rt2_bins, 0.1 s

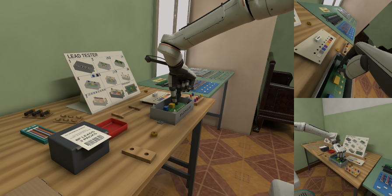R 590 -297 57, 0 -6 -100, -3 -100 6, 5, tips 22 47 176, 23 83 178, 9 64 89, -15 60 80, -31 60 72. Base. Camera 302 471 317, 49 -82 -31, -85 -52 2

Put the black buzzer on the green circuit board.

0 128 128 127 128 128 128 255 129 130 126 128 126 126 128 128 128 128 128 128 128 128 128 128 128 128
